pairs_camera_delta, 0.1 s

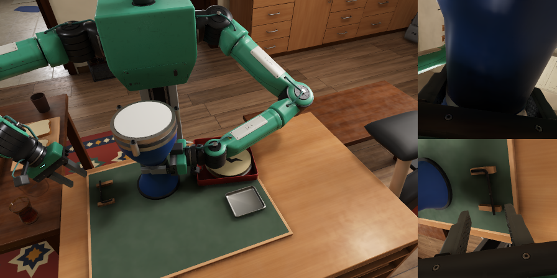R -392 115 840, 50 55 67, -81 57 14, 44. L -189 60 870, -100 7 -3, 7 68 -73, 82. Base. Camera 753, -4 -74 -68

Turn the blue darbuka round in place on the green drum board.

R: position x=+0 y=+0 z=+0 | L: position x=+2 y=+3 z=+0 rotation rx=-0.3 ry=-6.5 rz=-6.6 grip=-10 | base forward=+0 left=+0 turn_left=+0.0
